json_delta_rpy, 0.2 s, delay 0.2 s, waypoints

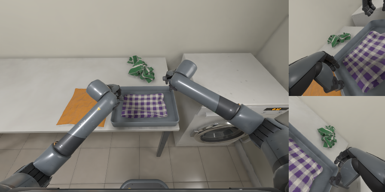R 642 -151 933, -4 -1 -100, 99 12 -4, 41, tips 17 18 124, 26 76 125, 6 76 125, -15 76 121. L 555 158 911, 1 2 -100, -99 11 0, 40, tips 17 -19 124, 26 -75 125, 6 -75 125, -15 -75 121. Base. Head 0 52. Camera 126 0 1484, 62 0 -78, 0 -100 0

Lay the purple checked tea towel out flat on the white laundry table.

{"right": {"position": {"x": -0.2, "y": -1.0, "z": 0.2}, "rotation": {"roll": 0.0, "pitch": 0.3, "yaw": 0.0}, "thumb": {"thumb_x": 0.1, "thumb_y": -0.3, "thumb_z": 0.0}, "index": {"index_x": -0.3, "index_y": 0.1, "index_z": 0.0}, "middle": {"middle_x": 0.0, "middle_y": 0.1, "middle_z": 0.0}, "ring": {"ring_x": 0.2, "ring_y": 0.1, "ring_z": 0.0}}, "left": {"position": {"x": -9.9, "y": -16.2, "z": -8.5}, "rotation": {"roll": -0.3, "pitch": -0.5, "yaw": 4.5}, "grip": 0.41, "thumb": {"thumb_x": 0.1, "thumb_y": 0.6, "thumb_z": 0.0}, "index": {"index_x": 0.1, "index_y": 0.3, "index_z": 0.0}, "middle": {"middle_x": 0.0, "middle_y": 0.3, "middle_z": 0.0}, "ring": {"ring_x": -0.1, "ring_y": 0.3, "ring_z": 0.0}}, "head": {"pan": -0.1, "tilt": 0.0}}
